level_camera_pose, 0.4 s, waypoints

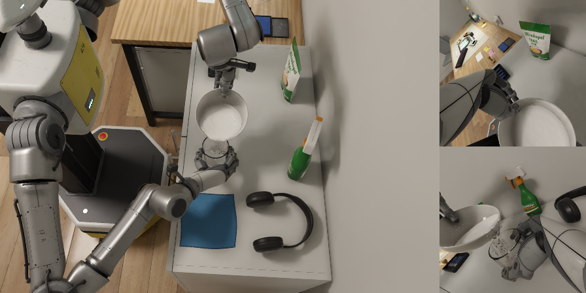R -4 918 459, 4 42 91, 100 0 -5, 69, tips 12 8 134, 25 93 136, 7 94 135, -11 92 131. L 23 793 590, -6 96 -27, -22 -28 -94, 1, tips 17 -43 133, 24 -61 135, 6 -60 135, -11 -59 131. Camera 976, 1 89 46, 100 -1 0
R499730365504542591600500495069t500500500i500500500m500500500r500500500 L506698397494596473478472406001t500500500i500500500m500500500r500500500

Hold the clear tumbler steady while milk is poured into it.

R499729365504543590600500495053t499517499i500492500m500494500r500497500 L506697397494596474478473406001t492476490i499516493m500510495r500504498
